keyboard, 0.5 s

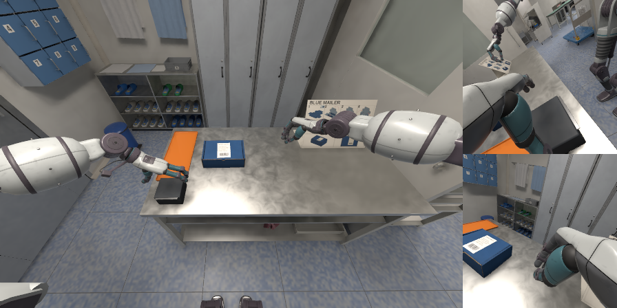R 280 530 586, -37 93 7, -25 -17 95, 3, tips 21 46 153, 30 70 154, 6 70 154. L -301 610 384, 8 100 1, -100 8 -2, 119, tips 21 39 135, 30 -154 136, 6 -153 139. Base. Head 0 48. Camera 1533, 0 74 67, 100 0 0

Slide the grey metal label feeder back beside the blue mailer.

L> a1 f45 s1 l4 thumb 0 -3 2 index 0 5 5 middle 0 2 2
